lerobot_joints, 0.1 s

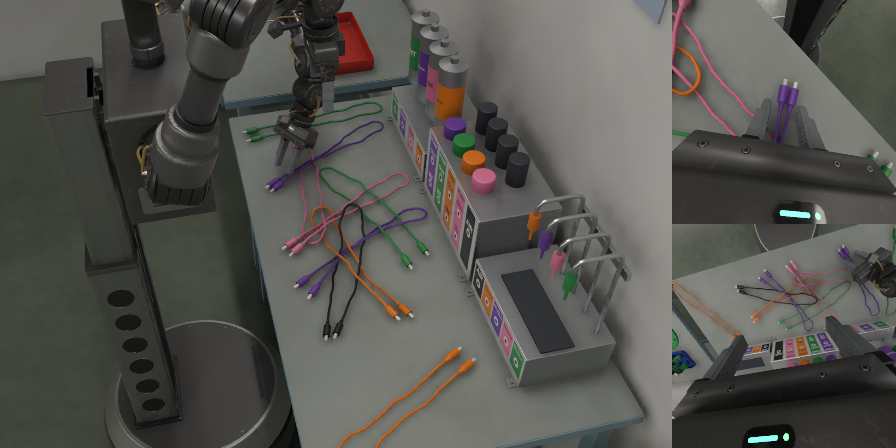R joints 163 11 -125 115 -40 57 -163, 374 -98 507, 0 0 -100, 0 100 0, 110. L joints 87 38 -121 116 -52 12 -162, 330 202 64, -42 -27 -87, -55 84 0, 34. Torso joints 786. Base. Camera 115 -1380 1420, 16 69 -70, 97 -22 -1
{"right_j1.pos": 162.9, "right_j2.pos": 11.4, "right_j3.pos": -125.3, "right_j4.pos": 115.0, "right_j5.pos": -40.4, "right_j6.pos": 57.4, "right_j7.pos": -162.8, "right_grip.pos": 100, "left_j1.pos": 86.6, "left_j2.pos": 37.7, "left_j3.pos": -121.3, "left_j4.pos": 116.1, "left_j5.pos": -51.5, "left_j6.pos": 12.0, "left_j7.pos": -162.5, "left_grip.pos": 31, "t1.pos": 786.4, "forward.pos": 0.0, "left.pos": 0.0, "turn_left.pos": 0.0}

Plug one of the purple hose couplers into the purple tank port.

{"right_j1.pos": 162.9, "right_j2.pos": 11.4, "right_j3.pos": -125.3, "right_j4.pos": 115.0, "right_j5.pos": -40.4, "right_j6.pos": 57.4, "right_j7.pos": -162.9, "right_grip.pos": 100, "left_j1.pos": 86.0, "left_j2.pos": 37.7, "left_j3.pos": -121.3, "left_j4.pos": 114.9, "left_j5.pos": -51.1, "left_j6.pos": 12.4, "left_j7.pos": -163.4, "left_grip.pos": 25, "t1.pos": 786.4, "forward.pos": 0.0, "left.pos": 0.0, "turn_left.pos": 0.0}
